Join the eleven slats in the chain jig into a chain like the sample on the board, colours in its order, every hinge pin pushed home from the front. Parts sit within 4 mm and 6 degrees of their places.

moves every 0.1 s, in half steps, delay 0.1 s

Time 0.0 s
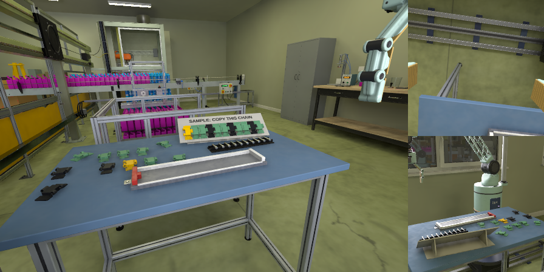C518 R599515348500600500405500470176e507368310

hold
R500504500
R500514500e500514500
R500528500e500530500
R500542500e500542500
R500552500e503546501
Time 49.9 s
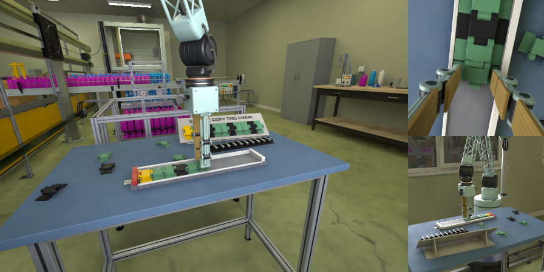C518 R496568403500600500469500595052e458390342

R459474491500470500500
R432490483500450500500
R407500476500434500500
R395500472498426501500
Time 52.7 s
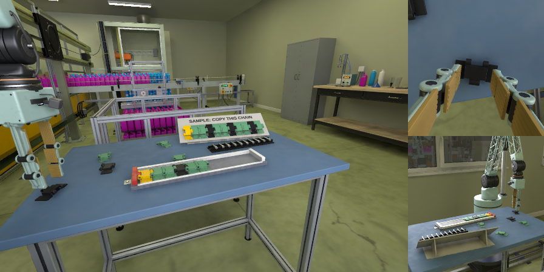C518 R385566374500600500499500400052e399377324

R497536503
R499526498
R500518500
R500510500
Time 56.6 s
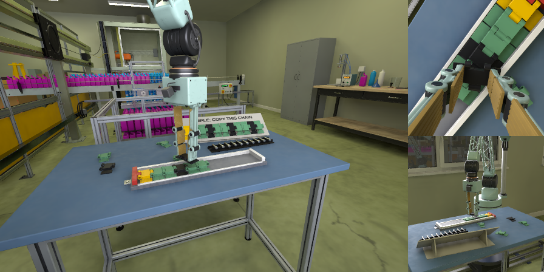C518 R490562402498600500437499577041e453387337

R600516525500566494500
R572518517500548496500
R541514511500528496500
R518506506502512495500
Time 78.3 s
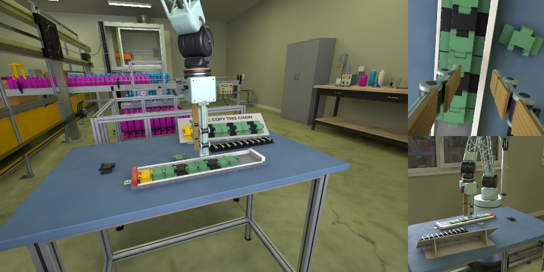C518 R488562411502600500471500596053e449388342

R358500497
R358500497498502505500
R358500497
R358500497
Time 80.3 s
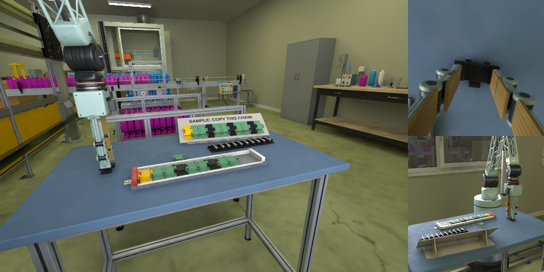C518 R410571410500600500473500596053e411386347

R500512500
hold
hold
hold
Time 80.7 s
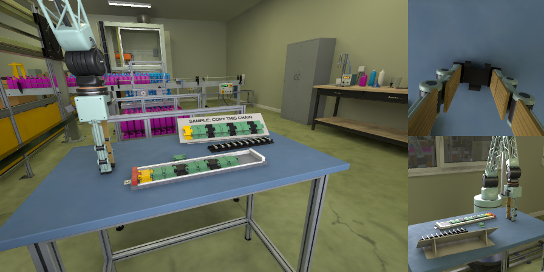C518 R410574409500600500473500596053e411387350

R500500500500500500478
hold
hold
hold
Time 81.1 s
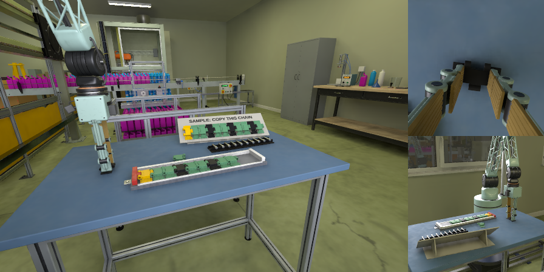C518 R410574409500600500473500596041e411387350

hold
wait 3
R500482500
R502462499
R508444499
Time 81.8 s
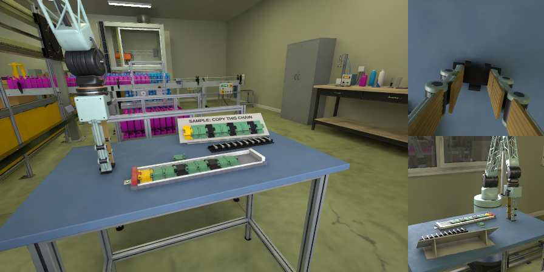C518 R410572410500600500473500596041e411386346

R520444502
R551462503
R585484506498500501500
R615500506
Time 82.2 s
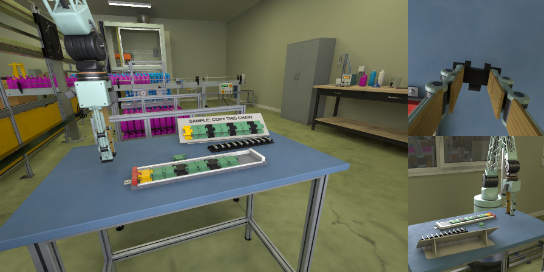C518 R414562410500600501472499596041e414382340

R630502506499498498500
R638502507
R639500507
R639500505
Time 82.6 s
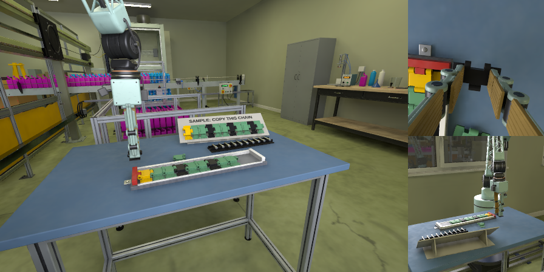C518 R443562411497600500471499596041e431384341

R639502505
R639502507500498494500
R639500507
R639500507
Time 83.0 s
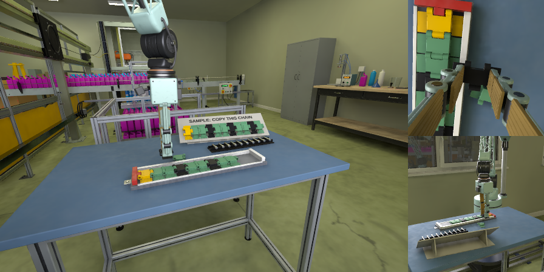C518 R468562412497600500471499596041e442387342

R637502506
R637502506
R639502507500498494500
R639504507
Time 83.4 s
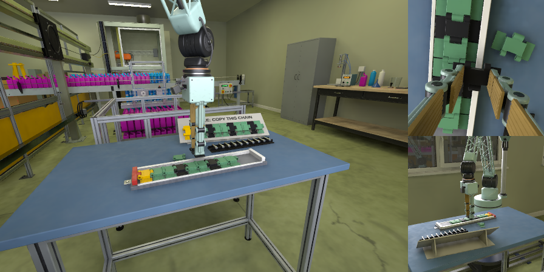C518 R496562413497600500470499595041e457391344

R637506506
R624512506
R604516506
R571516503
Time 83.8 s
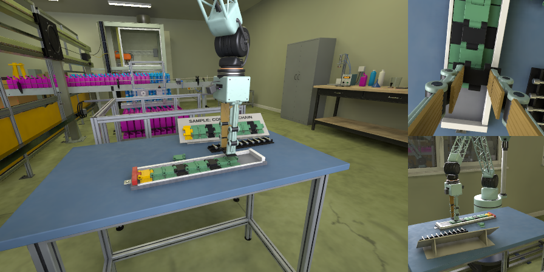C518 R523563415497600500469499595041e472398346

R538510502
R514504503
hold
hold
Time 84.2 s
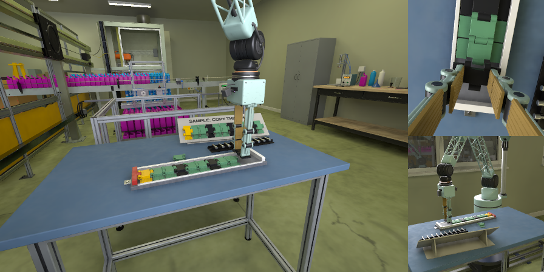C518 R533565415499600500470499595041e478402348

hold
R498512501
R498524501
R498528501
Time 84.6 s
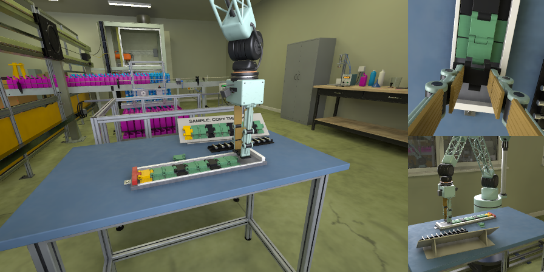C518 R533566415500600500469500595041e477402348

R498520501
R497512499
R497508499
hold
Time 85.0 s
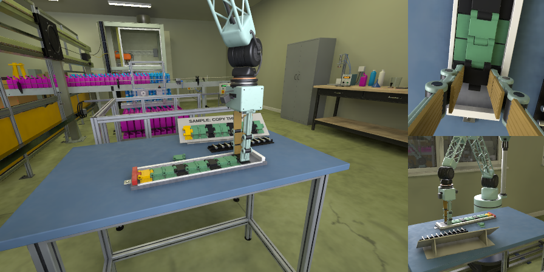C518 R533571415500600500469500595041e479404350

hold
hold
R500500500500498500514
R500500500500498500511
R500500500500500500500
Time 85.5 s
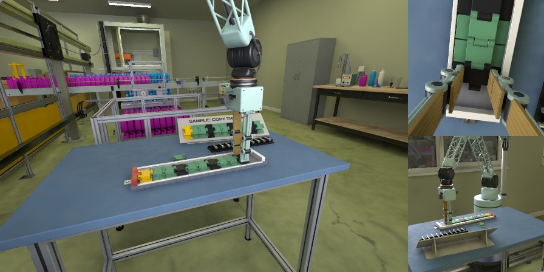C518 R532571415500600500469500595047e479404350

hold
hold
hold
R500484500
R498468501
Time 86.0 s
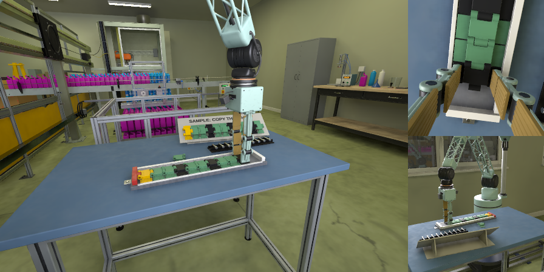C518 R532571415500600500469500595053e479404350

R496458500500496500500
R492462501500488500500
R478474505500468500500
R464488507500448500500
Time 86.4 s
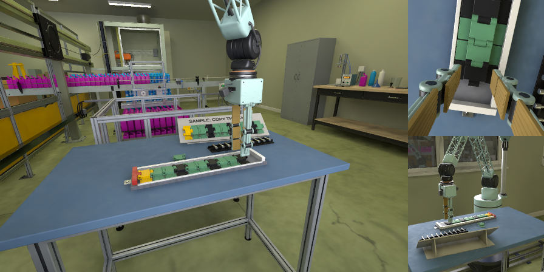C518 R532564415500600500466500594053e476400347

R451500507498432501500
R445500508498422501500
R442500511500418500500
R442500511500418500500
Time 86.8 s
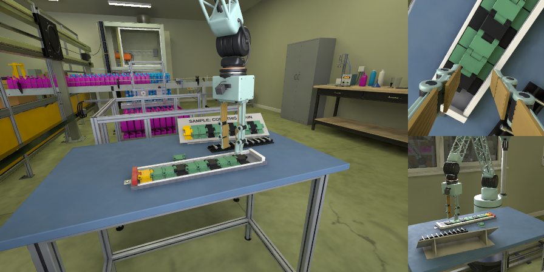C518 R522562417500600500428500569053e470398347

R441500510499418503500
R441500510499418503500
R443500509501418502500
R441500510501418502500
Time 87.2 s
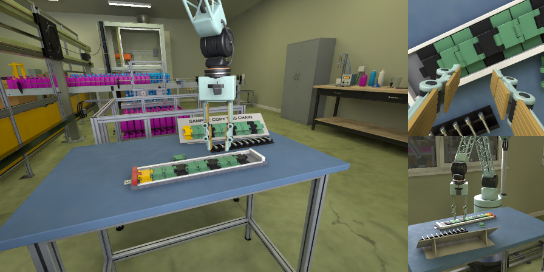C518 R510562419500600500401501516052e463396348

R441500510499418503500
R441500510499418503500
R442500511501418502500
R443500509501418502500
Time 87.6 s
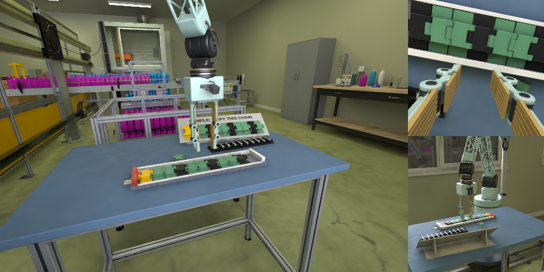C518 R498562421501600500409500458053e457394349

R441500510499418503500
R442498511499418503500
R442502511501418502500
R443506509501420502500
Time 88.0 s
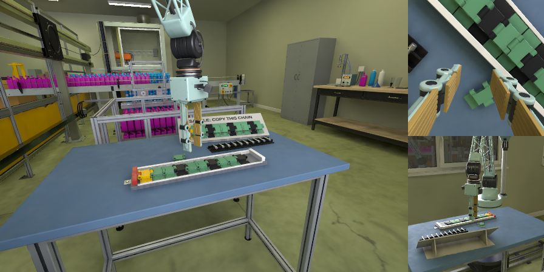C518 R486562423501600500449500414052e451392349

R448514506501428502500
R456520508499438503500
R472518505501460502500
R484512504501478502500
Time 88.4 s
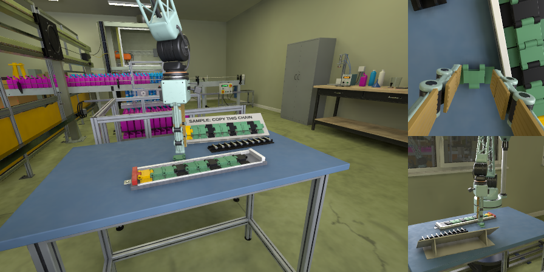C518 R475565425501600500504499400053e445393352

hold
hold
hold
R499500498
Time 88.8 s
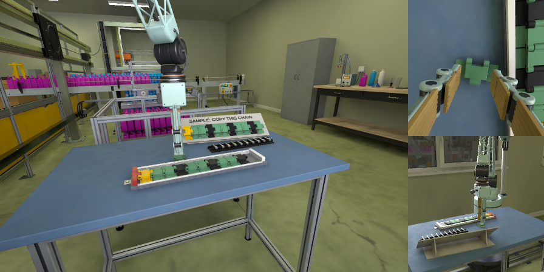C518 R473566425500600500510500400053e445393353

R499502498
R500514500
R499528503500498500500
R499534503
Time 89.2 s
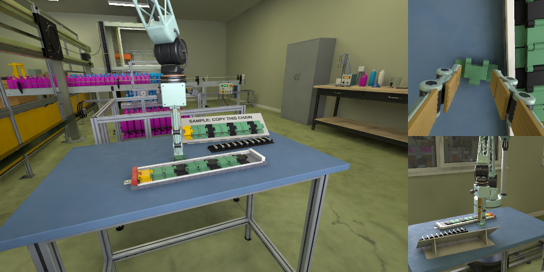C518 R473567425500600500509500400052e445393353

R500530500500500500500
R500520500
R501512502
hold
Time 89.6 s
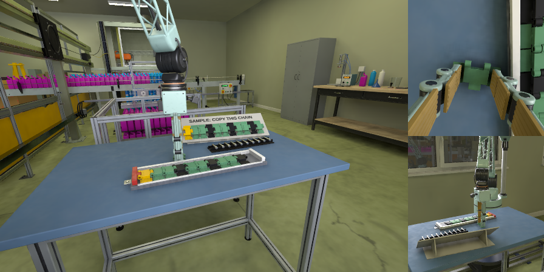C518 R473574425500600500510500400053e447396357

hold
hold
R500500500500500500478
hold
hold
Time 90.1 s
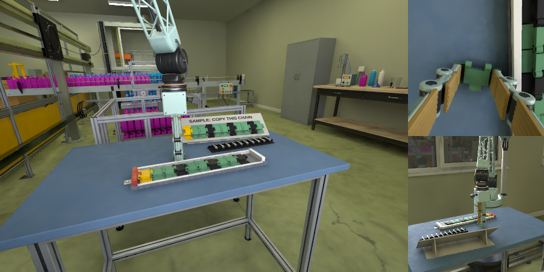C518 R473574425500600500510500400052e447396358

hold
hold
hold
hold
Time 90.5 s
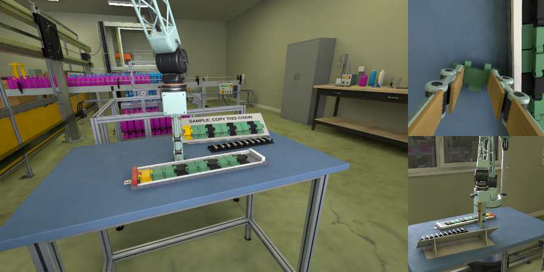C518 R473574425500600500510500400041e447396358

hold
R500482500
R500462500
R504444498500504500500
R510444498500512500500
R526462495498532501500
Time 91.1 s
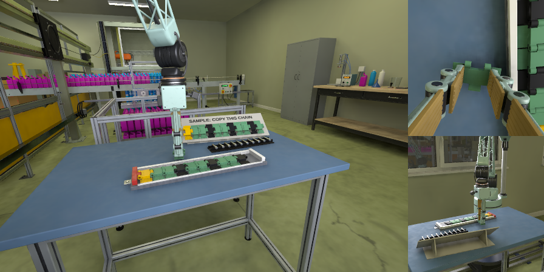C518 R474567425500600500509500400041e445393353

R542484496498552501500
R557502496498568501500
R565502494500578500500
R569500493501582497500
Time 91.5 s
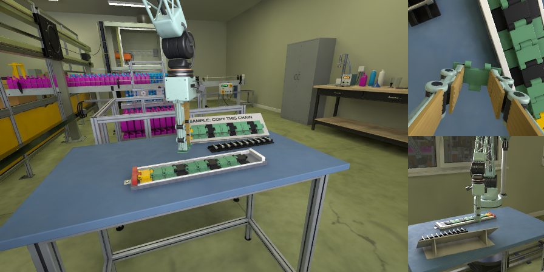C518 R483562424499600499468499405041e451393350

R569500493501582497500
R569500493499582498500
R569500493499582498500
R569500493499582498500
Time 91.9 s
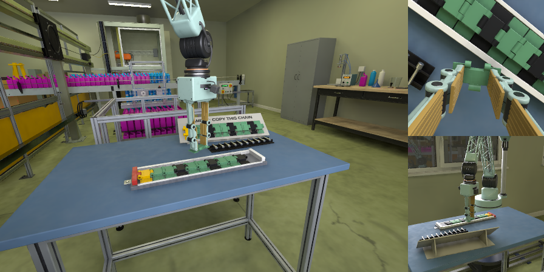C518 R497562423499600500420499440041e458395350

R568502491498580496500
R569500493498582496500
R569498493499582498500
R569500493501582497500
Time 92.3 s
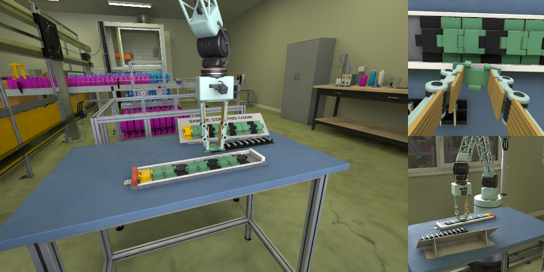C518 R510562421499600500401499487041e464397349

R569502493501582497500
R567500494499582498500
R569500493499582498500
R569502493499582498500
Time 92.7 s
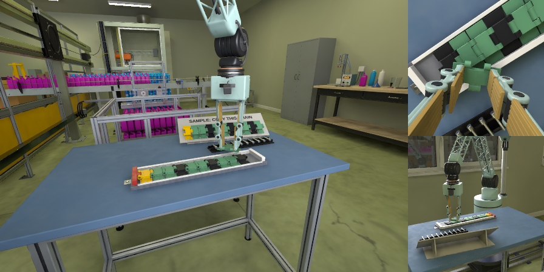C518 R524562420499600500411499546041e472400349

R566504492498580496500
R560510494499574498500
R550516494501562497500
R535516496501542497500
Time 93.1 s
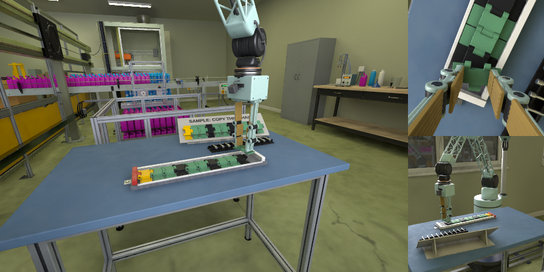C518 R537563419499600500450500587041e479404349

R518508497500522496500
R506502500
hold
R498500501500500500500
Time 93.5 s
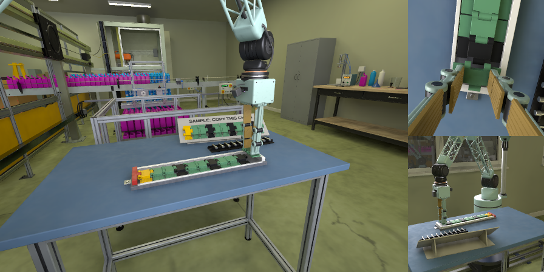C518 R542565418500600500469500595041e482405350

hold
hold
R500512500
R498522501
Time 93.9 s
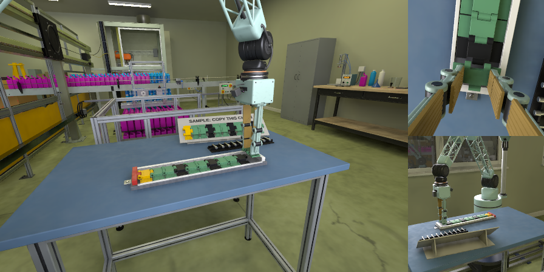C518 R542565418500600500469500595041e482406350

R498528501
R497522499
R497520497
R497520497
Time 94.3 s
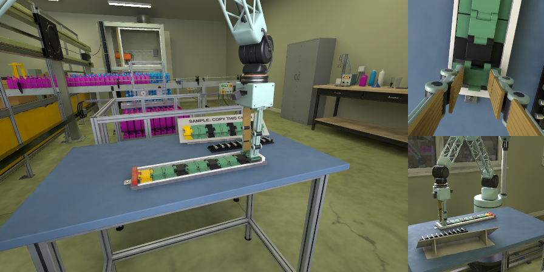C518 R542569418499600503469497595041e484406349

hold
hold
R497510499
R500502500
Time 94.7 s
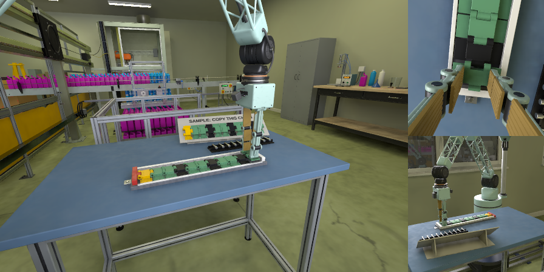C518 R542569418499600503469497595041e483406350

R500488500
R503480501
R503480501
hold
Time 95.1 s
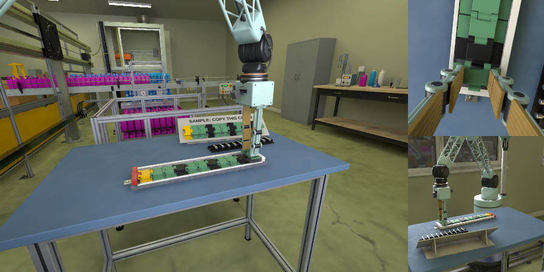C518 R542566418500600500469500595041e482405350

hold
hold
R497510499
R497522499
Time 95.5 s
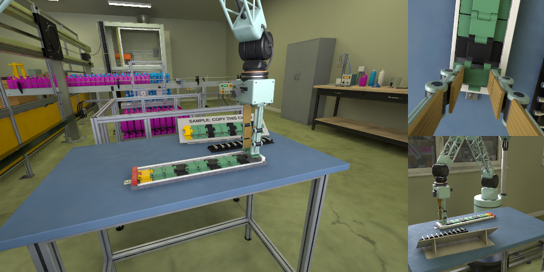C518 R542566418500600500469500595041e482406350

R497528499
R497522499
R497518499
R497520499
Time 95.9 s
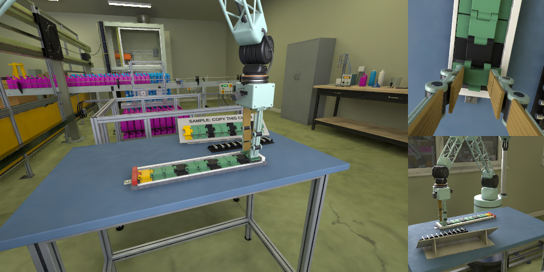C518 R542569418499600503469497595041e484406350

R497518499
hold
hold
R497510499
R500500500
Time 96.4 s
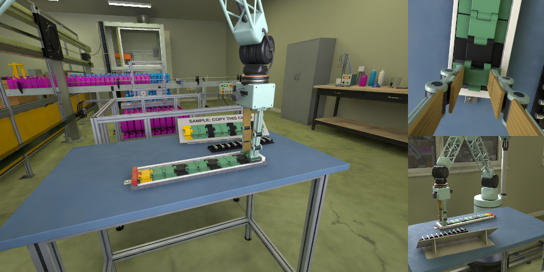C518 R542569418499600503469497595041e483406350

R502488499
R503480501
R501480502
hold
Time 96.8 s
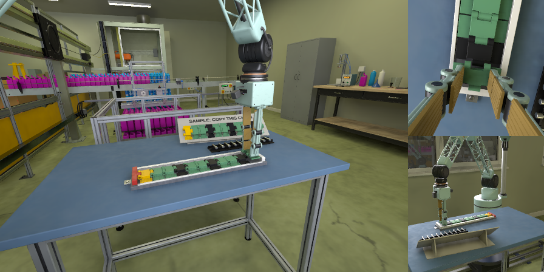C518 R542566418500600500469500595041e482406350

hold
hold
R500512500
R499522498
R499528498
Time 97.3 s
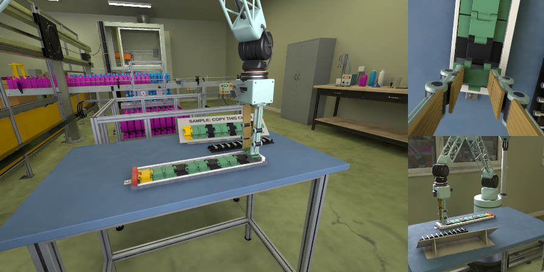C518 R542566418500600500469500595041e482406350

R497520499
R498514501
R497508499
hold
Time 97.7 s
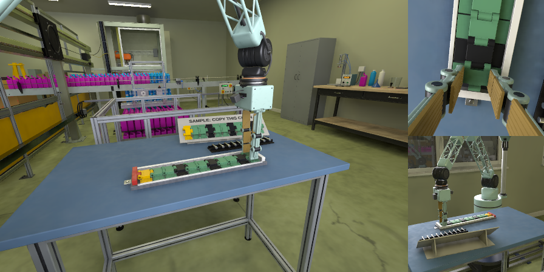C518 R542571418500600500469500595041e484407352

hold
hold
R500500500500500500514
R500500500500500500511
hold
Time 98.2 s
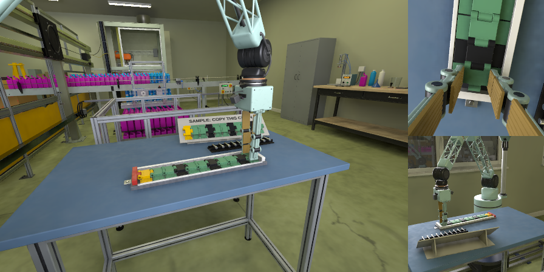C518 R541571418500600500469500595041e484407352

hold
hold
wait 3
R500486500
R501470502
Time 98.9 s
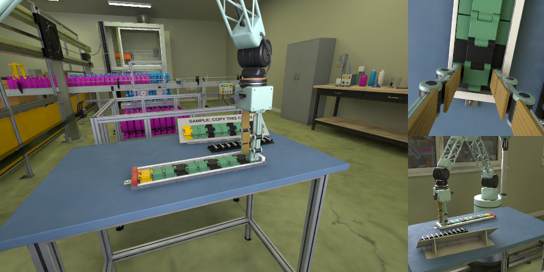C518 R541571418500600500469500595053e484407352

R504462505500496500500
R509466511500488500464
R522480527500472500500
R536492545500454500500
